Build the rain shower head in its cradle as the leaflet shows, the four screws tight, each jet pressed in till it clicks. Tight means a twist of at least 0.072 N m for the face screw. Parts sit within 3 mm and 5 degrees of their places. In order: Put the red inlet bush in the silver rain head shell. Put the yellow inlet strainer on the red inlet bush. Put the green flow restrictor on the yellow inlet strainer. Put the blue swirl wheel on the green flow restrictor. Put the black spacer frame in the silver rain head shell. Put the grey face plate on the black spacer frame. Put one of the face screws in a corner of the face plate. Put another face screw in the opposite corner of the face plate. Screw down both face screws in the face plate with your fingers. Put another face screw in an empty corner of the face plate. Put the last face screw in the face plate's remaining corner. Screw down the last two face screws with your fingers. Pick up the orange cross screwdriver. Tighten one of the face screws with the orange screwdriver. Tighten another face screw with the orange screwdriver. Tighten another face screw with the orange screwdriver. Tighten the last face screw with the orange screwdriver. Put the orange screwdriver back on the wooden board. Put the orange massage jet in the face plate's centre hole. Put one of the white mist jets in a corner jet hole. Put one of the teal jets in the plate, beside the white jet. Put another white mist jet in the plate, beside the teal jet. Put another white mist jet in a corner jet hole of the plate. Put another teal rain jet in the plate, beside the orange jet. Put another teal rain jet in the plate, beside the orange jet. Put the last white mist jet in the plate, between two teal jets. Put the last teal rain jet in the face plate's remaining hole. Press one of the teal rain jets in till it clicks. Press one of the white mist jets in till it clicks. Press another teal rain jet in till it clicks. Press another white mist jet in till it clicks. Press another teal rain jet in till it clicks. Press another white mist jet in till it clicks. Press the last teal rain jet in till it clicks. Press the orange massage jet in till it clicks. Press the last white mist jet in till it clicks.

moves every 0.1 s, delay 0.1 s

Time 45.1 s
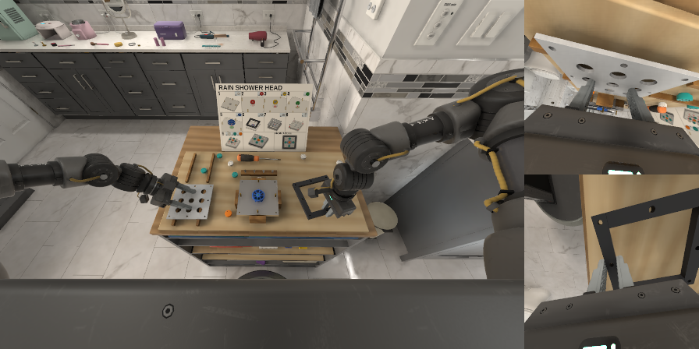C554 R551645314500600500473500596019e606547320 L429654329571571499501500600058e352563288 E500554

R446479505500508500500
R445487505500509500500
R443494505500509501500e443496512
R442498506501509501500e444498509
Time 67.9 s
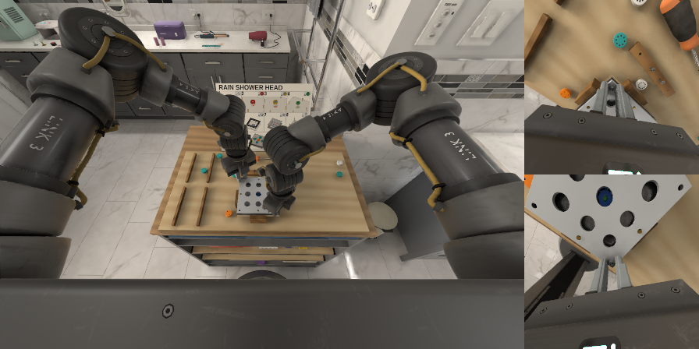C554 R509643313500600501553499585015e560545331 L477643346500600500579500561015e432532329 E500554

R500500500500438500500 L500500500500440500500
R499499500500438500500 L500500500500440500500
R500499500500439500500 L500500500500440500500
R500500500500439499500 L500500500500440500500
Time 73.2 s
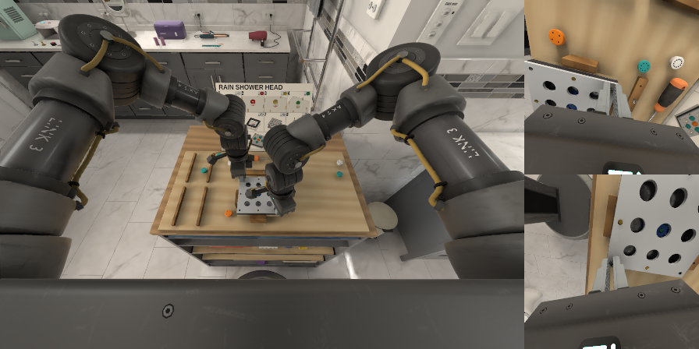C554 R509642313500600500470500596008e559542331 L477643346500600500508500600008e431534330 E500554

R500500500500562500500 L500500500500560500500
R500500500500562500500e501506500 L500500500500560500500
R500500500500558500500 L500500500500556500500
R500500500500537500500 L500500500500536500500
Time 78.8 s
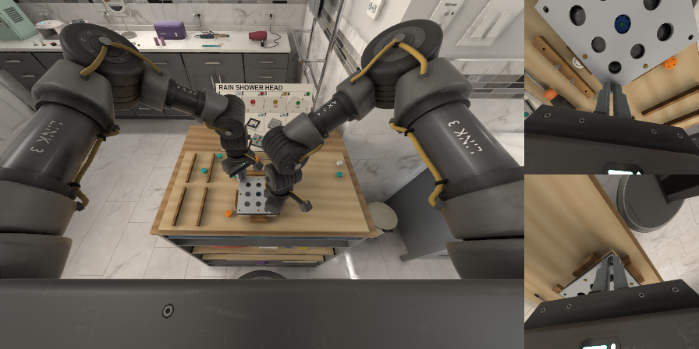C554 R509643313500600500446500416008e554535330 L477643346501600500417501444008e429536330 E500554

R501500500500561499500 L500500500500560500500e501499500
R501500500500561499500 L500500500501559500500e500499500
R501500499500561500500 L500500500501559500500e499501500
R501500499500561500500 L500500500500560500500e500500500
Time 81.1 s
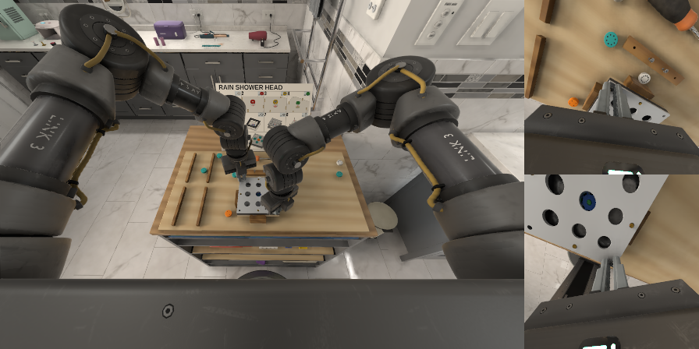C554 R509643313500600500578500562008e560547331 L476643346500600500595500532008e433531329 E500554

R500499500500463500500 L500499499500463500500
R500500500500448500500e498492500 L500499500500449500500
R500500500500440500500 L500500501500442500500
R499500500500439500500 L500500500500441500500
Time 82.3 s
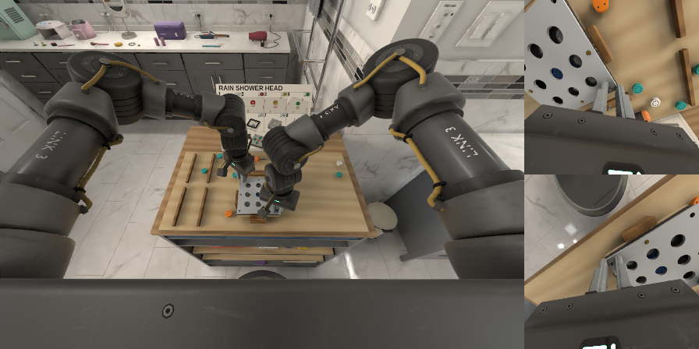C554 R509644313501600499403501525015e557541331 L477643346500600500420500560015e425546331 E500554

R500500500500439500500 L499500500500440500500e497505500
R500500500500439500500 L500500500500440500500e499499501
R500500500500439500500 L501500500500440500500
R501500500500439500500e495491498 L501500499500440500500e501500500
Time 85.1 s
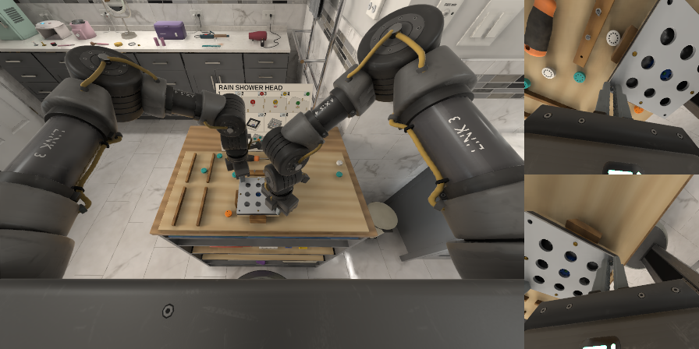C554 R509643313500600500559500419008e551531329 L477643346500600500519500402008e426543331 E500554

R500500500500561500500 L500500500501560500500
R501500500500561500500e504506502 L500500500500560500500e508486498
R501500500500561500500 L499500500500560500500
R501500500500562499500 L499500500501560500500e505492499
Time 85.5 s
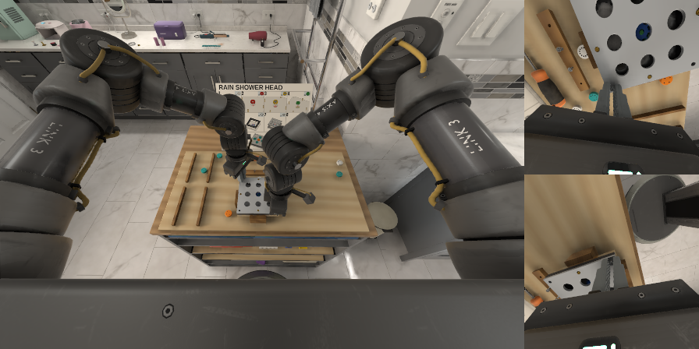C554 R509643313500600500477500403008e553534330 L477643346501600500439500421008e429537330 E500554

R501500500500561499500 L500500500501560500500
R500500500500561499500 L500500500500560500500e500501500
R500500500500561500500 L500500500500560500500
R500500500500562500500e504506501 L500500501501560500500e499502500
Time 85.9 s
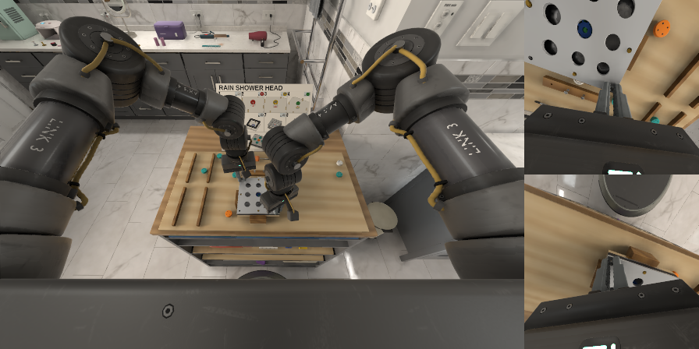C554 R509643313501600499411500455008e556538330 L477643346501600500400501494008e430534330 E500554

R500500500500562500500 L500500501501561500500e500500500
R500500500500561499500 L500500500500560500500e498504501
R500500500500561499500 L500500500500560500500
R500500500500561500500 L500500500500560500500e501500500
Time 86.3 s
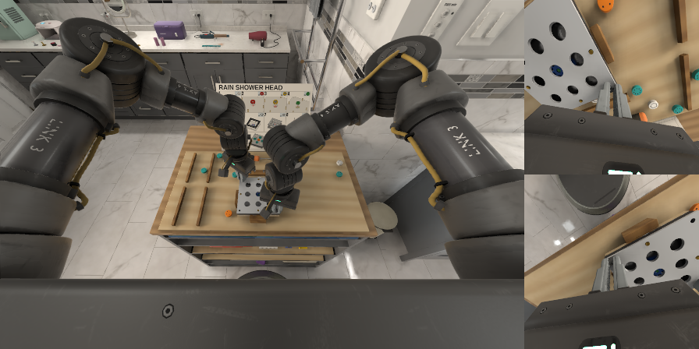C554 R509643313500600499408500540008e557540331 L476643346500600500430500572008e430535330 E500554

R500501500500561500500 L500500500500560500500e499502500
R500501500500561500500 L500500500500560500500
R500501500500561500500e503506501 L500500500500560499500e500501500
R500501500500561500500 L500500500500560500500
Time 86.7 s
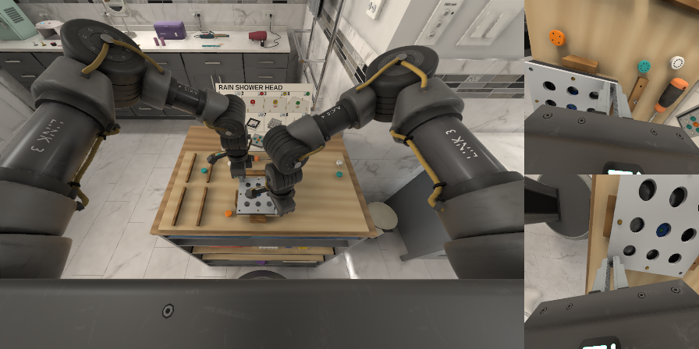C554 R509643313500600500471500596008e559544331 L476643346500600500508500600008e431534330 E500554

R500501500500561500500 L500501500500559500500
R500501500500561500500 L500501500500559500500
R500501500500558500500e501507500 L500501500500557500500
R500501500500537500500 L500501500500537500500
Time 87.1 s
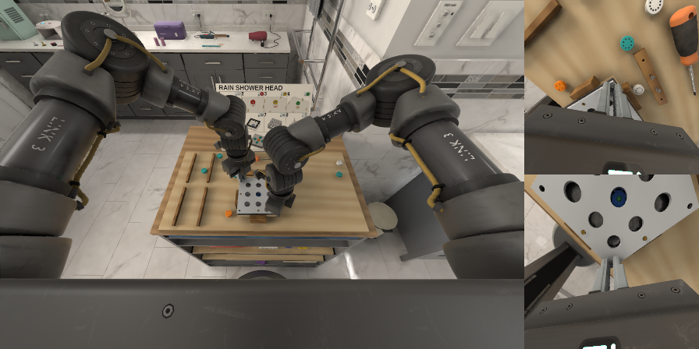C554 R509643313500600500554500584008e560547331 L476643346500600500580500560008e433532330 E500554

R500501500500515500500
L500500500500502500500
hold
hold
R500500500500491500507 L500500500500491500507
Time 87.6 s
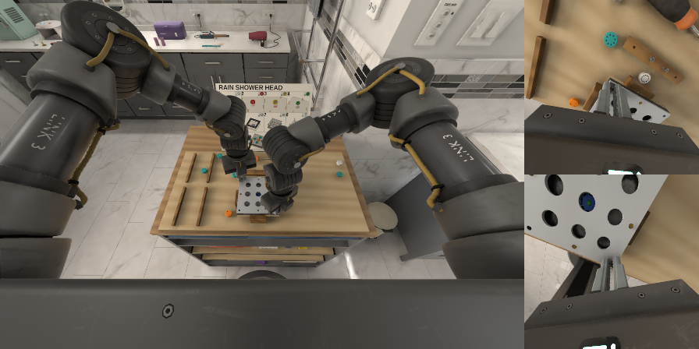C554 R509643313500600500579500562008e560547331 L476643346500600500595500531008e435530329 E500554

R500500500500480500500 L500500500500480500500
R500500500500462500500 L500499500500463500500
R500500500500447500500e498491500 L500499500500449500500
R500500499500440500500 L500500499500442500500
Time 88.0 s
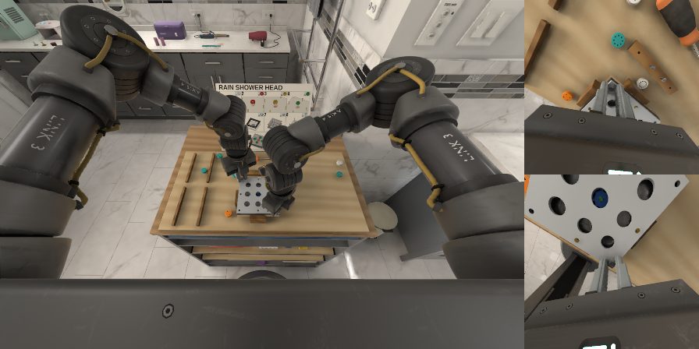C554 R509643313500600500558500581015e560547331 L476643346500600500583500556015e433532330 E500554

R500500500500439500500 L500500500500439500500
R500500500499439500500 L500501500500440500500
R500500500499438500500e496493499 L500500500500440500500
R500500500500439500500 L500500500500440500500
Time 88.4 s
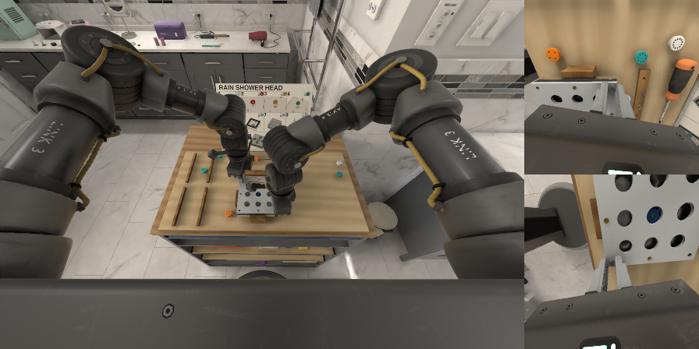C554 R509643313500600500477500597015e559544331 L477643346500600500514500599015e429538331 E500554

R500500500500439500500 L500500500500440500500
R500500499500439500500e497491500 L500500500500440500500
R500500499500439501500 L500500499500440500500
R500500500500439500500 L500500500500441500500
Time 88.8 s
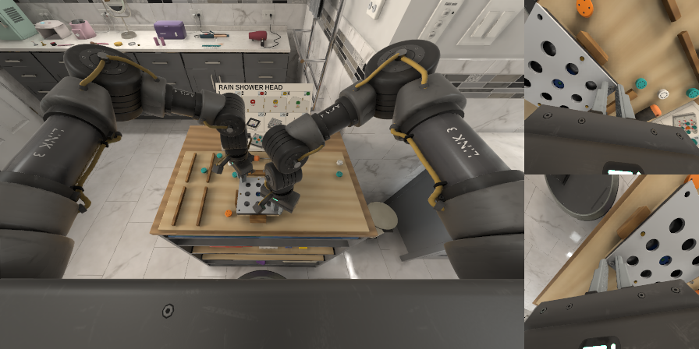C554 R510643313501600499411501545015e558541331 L477643346500600500434501575015e425543331 E500554

R500500500500439500500e493491498 L500501500500440500500
R500500500500439500500 L500500500500440500500e496511500
R500500500499438500500 L500500500500440500500e500501500
R500500500500438500500 L500499500500440500500
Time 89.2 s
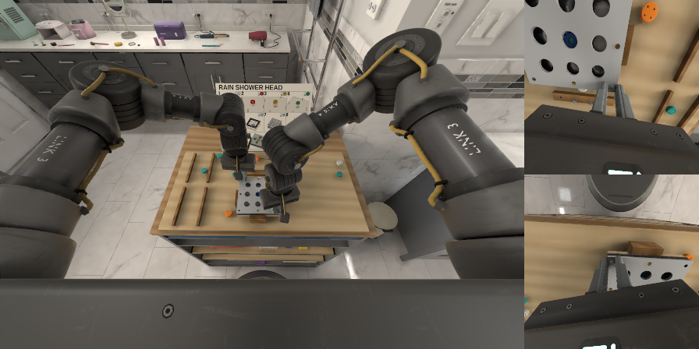C554 R509643313501600500408501462015e555537330 L476643346501600500400501501015e423549331 E500554

R500500500500439500500 L501500500500440500500e501499500
R501500499500439500500 L500500499499440500500e501497500
R500500499500439500500 L500500500499440500500e502496500
R500500500500439500500 L500500500500441500500e501498500
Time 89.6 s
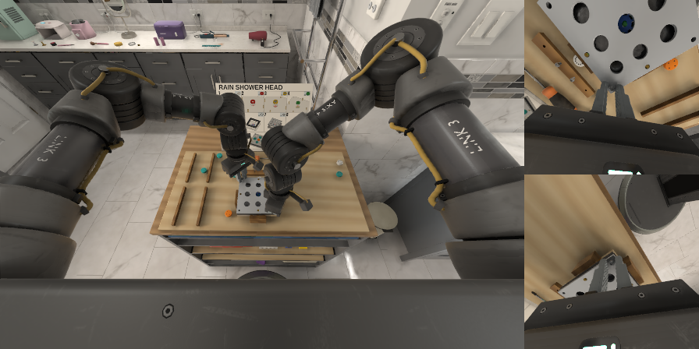C554 R509643313501600500470500404015e553534329 L476643346501600500434501425015e423548331 E500554

R500500500499439500500 L500500500500440500500e500502499
R500500500499439500500 L500500500500440500500e501500500
R500500500500439500500 L500500499499440500500
R500500501500439500500 L501500500500440500500e501498501
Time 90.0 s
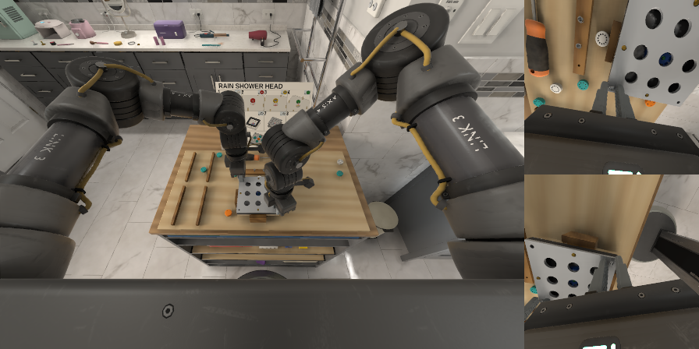C554 R510641313501600500553500415015e552530329 L476641346500600500512500401015e423547331 E500554

R500501500500438500500 L500502499500439500500
R500500499500439500500 L500499500500440500500e498505500
R500500499500442500500e495493497 L500500500500444500500e498505500
R500500500500463500500 L500499501500464500500
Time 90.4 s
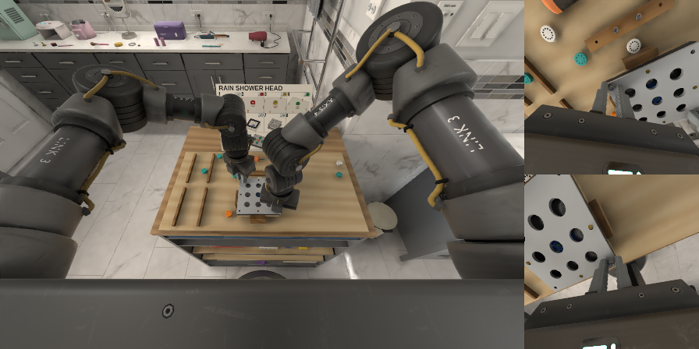C554 R509643313500600501599500486015e549529328 L477643346500600500583500444015e423550331 E500554

R500500501500485500500 L500499500500485500500
L500501500
hold
L500500500
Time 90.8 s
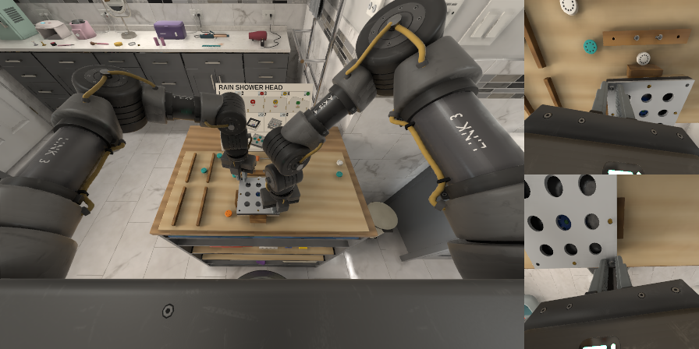C554 R509643313500600501598500520015e549528328 L476643346500600500596500474015e423550331 E500554

R500500499500505500492 L500500499500505500492
R500500499500514500500 L500500500500514500500
R500500500500528500500 L500500500500528500500e501491501
R500500500500545500500 L501499500500544500500
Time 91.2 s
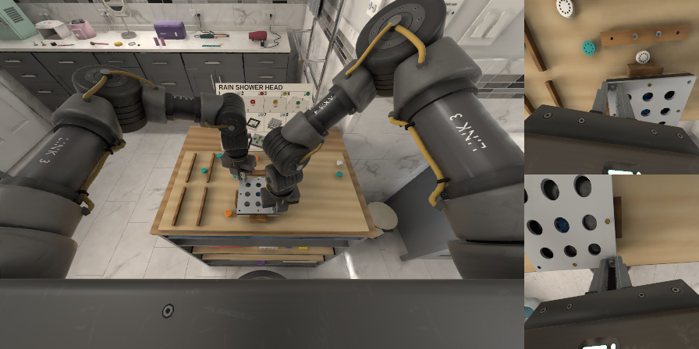C554 R510643313500600501599500511015e549528328 L476643346500600500594500465010e423550331 E500554

R500500500500556500500e504505502 L500499500500555500500
R500500500500560500500 L500499500500560500500
R500500500500561500500 L500499500500560500497e505485500
R500500500500562500500 L501500500500560500500
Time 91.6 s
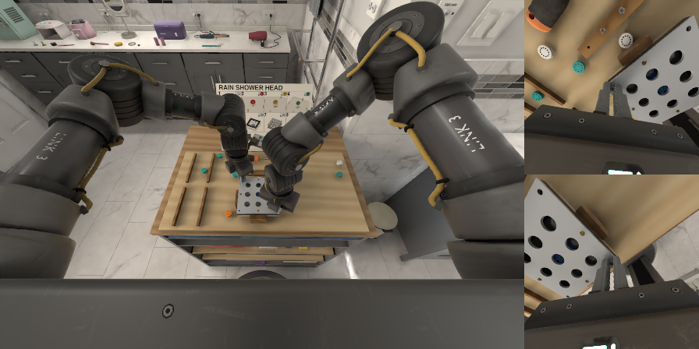C554 R509643313501600500582500443008e550530328 L477643346500600500549500413008e425546331 E500554

R500500500500562500497e504505501 L501500500501560500500
R501500499500562500500 L501500500501561500500e508484498
R500500499500562500500 L501500500500561500500
R500500499500561500500 L501500500500560500500
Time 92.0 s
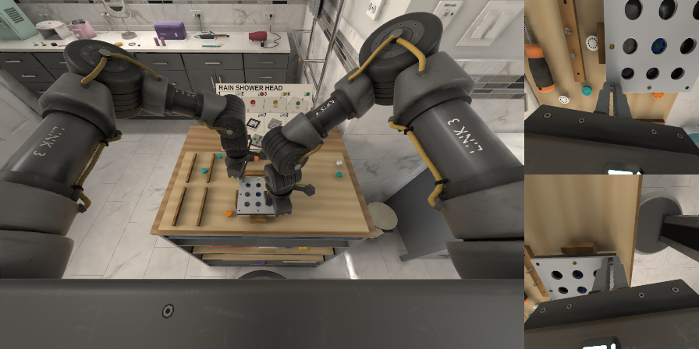C554 R509643313501600500509500400008e553533329 L477643346500600500467500406008e428539331 E500554

R500500500500561500500 L501500500500560500500
R500500500500561500500e505507502 L500500500500560500500
R500500500500561500500 L500500500500560499500e503496500
R500500500500561500500 L500500500500560499500e498500500
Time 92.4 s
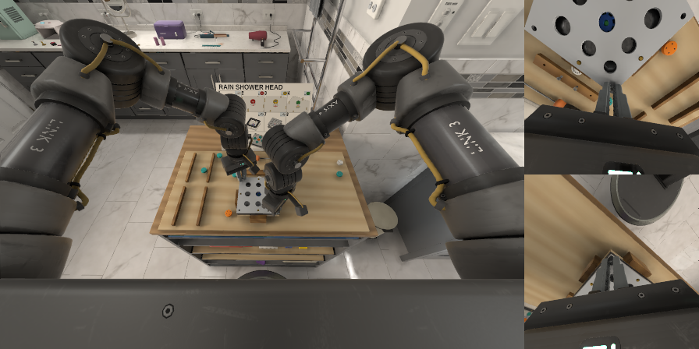C554 R509643313500600499430500429008e555536330 L477643346500600500407500463008e431534330 E500554

R500500499500561499500 L500500500500560500500e499501500
R500500500500561499500 L500500500500560500500e499501500
R500500500500561500500 L500500499500560500500
R500501500500562500500 L500500499500560500500e499500500
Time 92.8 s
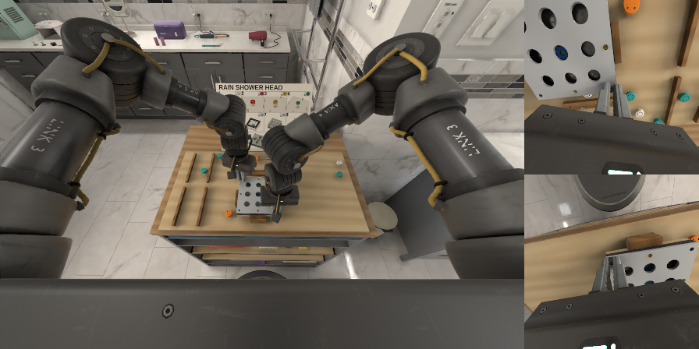C554 R509643313500600499400500507008e556539330 L477643346500600500411500545008e431535330 E500554

R500501500500561500500 L500500499500560500500e499501500
R500501500500561500500 L500500499500560499500e497504501
R500501500500562500500 L500500499500560500500
R500501500500562500500e503506501 L500500500500560500500e500500500
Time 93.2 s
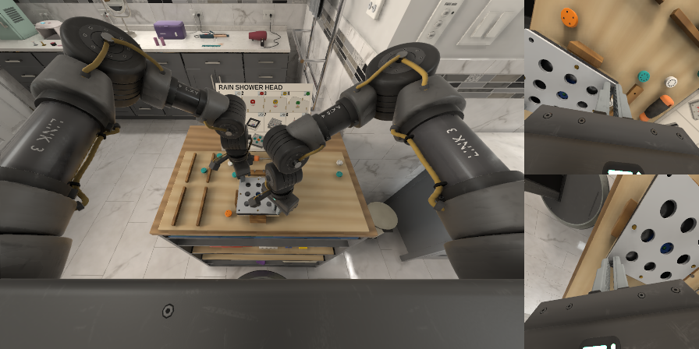C554 R509643313500600499441500581008e559543331 L477643346500600500475500597008e431535330 E500554

R500501500500561500500 L500500500500560500500e498503500
R500501500500561500500 L500500500500560500500e498502500
R500501500500561500500 L500501500500560500500
R500501500500561500500 L500501500500560500500
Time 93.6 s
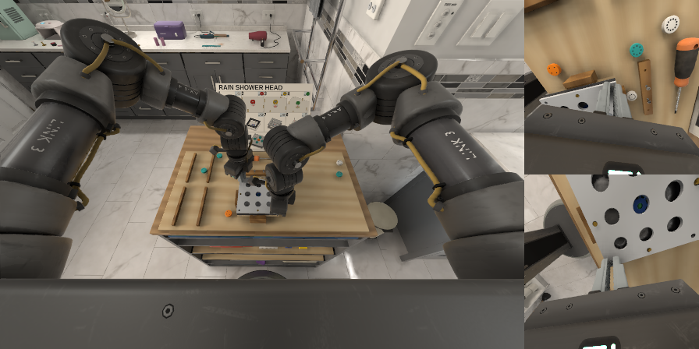C554 R509643313500600500524500597008e560545331 L477643346500600500557500582008e431535330 E500554

R500501501500548500500 L500501500500547500500
R500501501500525500500 L500501500500524500500
hold
hold
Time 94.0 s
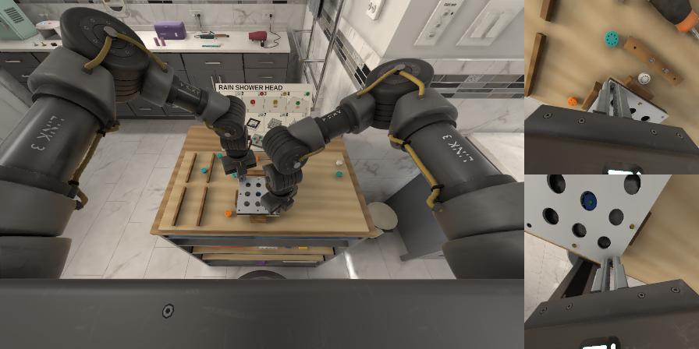C554 R509643313500600500578500562008e561548331 L477643346500600500595500532008e433532330 E500554

hold
R500500501500490500507 L500500500500491500507
R500500500500479500500e499496500 L500500500500480500500
R500500500500463500500 L500499500500463500500
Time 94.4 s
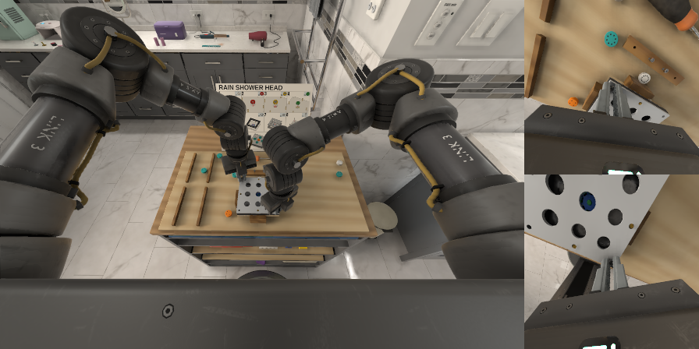C554 R509643313500600500576500565008e561548331 L477643346500600500594500535008e433532330 E500554

R500500500500450500500e498491500 L500499500500449500500
R500500500500443500500 L500500500500441500500
R500500500500442500500 L500501500500441500500
R500500500500442500500 L500500501500441500500
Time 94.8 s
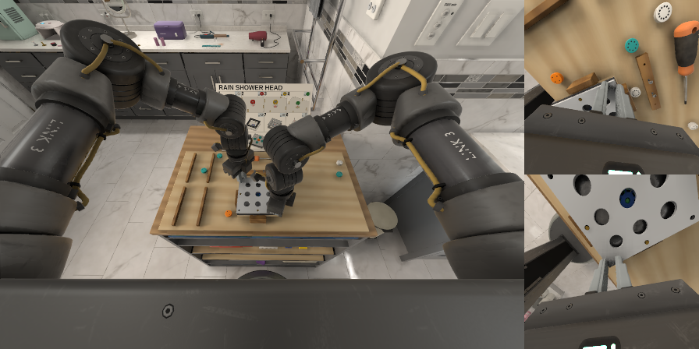C554 R509643313500600500523500597015e560545331 L477643346500600500553500585015e430536330 E500554

R500500500500441500500e498492500 L500500500500441500500
R500500499500441500500 L500500500500440500500
R500500499500442500500 L500500500500441500500e493511501
R500500500500442500500 L500500499500441500500
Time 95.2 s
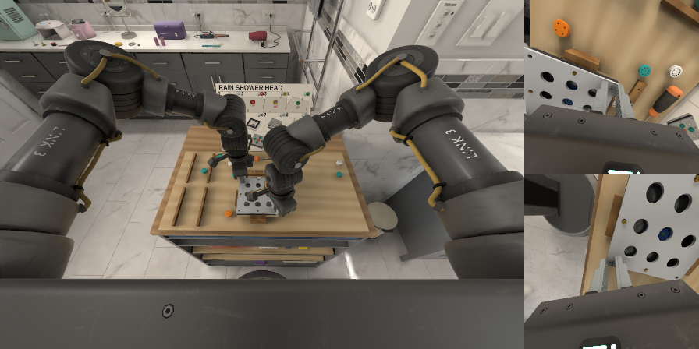C554 R509643313500600500443500582015e559543331 L476643346500600500472500596015e426542331 E500554

R500500500500442500500e496492499 L500500500500441500500
R500500500499442500500 L500500500500440500500
R500500499499442500500 L500499500500441500500
R499500500500442500500e495492499 L500500500500441500500e499505501
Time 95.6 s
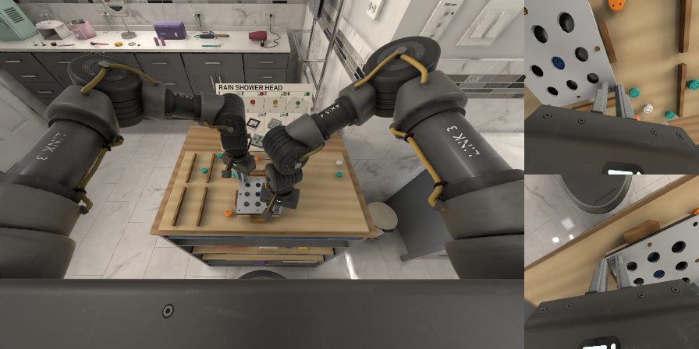C554 R509643313500600499401500515015e557540331 L476643346500600500410500544015e424547331 E500554

R500500500500441500500 L500500500500440500500e500500500
R500500500500442500500 L500500500500441500500e499500501
R501500500500442501500 L501500499500441500500e501499500
R500500500500442501500 L500500500500441500500
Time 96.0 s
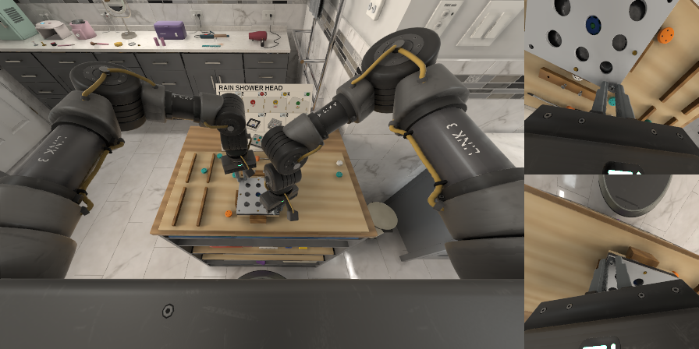C554 R509643313501600499422500438015e555537330 L477643346501600500407501462015e423549331 E500554

R500500500500442500500e498497499 L500500500500441500500e501498500
R500500500500442500500e494492498 L500500500499441500500e501499500
R500500500500442500500 L500500500500441500500e502497500
R500500500500442500500 L500500500500441500500e501499500
